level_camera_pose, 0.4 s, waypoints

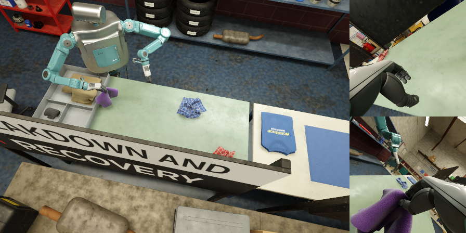R -494 1389 936, 44 90 2, 90 -44 3, 0, tips 25 43 122, 23 60 126, 5 54 125. L -168 1440 1113, 0 100 0, -40 0 91, 46, tips 15 -16 124, 21 -77 125, 4 -77 125. Base. Camera 1585, 4 89 46, 100 -5 0
R376847484544590502590456503000t500500500i500500500m500500500 L458860528500600500460500591046t500500500i500500500m500500500 B500500500

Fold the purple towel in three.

R383860481539592501592461504000t496528484i497474487m500491495 Lm500501500
